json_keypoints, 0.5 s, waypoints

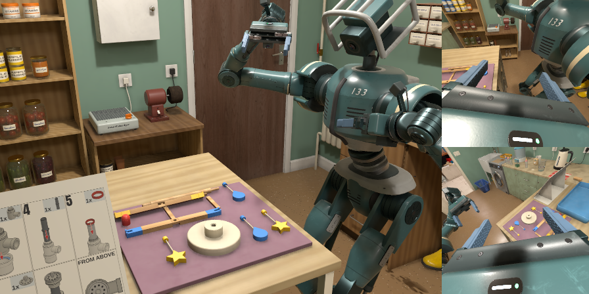R 365 -82 460, 60 69 -40, 77 -64 5, 110. L 278 233 301, -13 -95 -30, -95 20 -24, 110. Base. Camera 1044 948 639, -43 -83 -36, -89 46 -1
{"right": {"points": [292.1, -165.5, 507.4, 314.7, -40.9, 456.5, 414.4, -124.0, 463.4]}, "left": {"points": [293.5, 346.3, 336.4, 216.7, 245.9, 284.8, 340.1, 219.6, 316.2]}, "base": [0.0, 0.0, 0.000]}

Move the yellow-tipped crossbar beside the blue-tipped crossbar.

{"right": {"points": [292.7, -165.5, 507.2, 315.2, -40.9, 456.3, 415.0, -124.0, 463.1]}, "left": {"points": [294.0, 346.3, 336.3, 217.2, 246.0, 284.7, 340.6, 219.6, 316.0]}, "base": [31.7, -65.6, 0.082]}
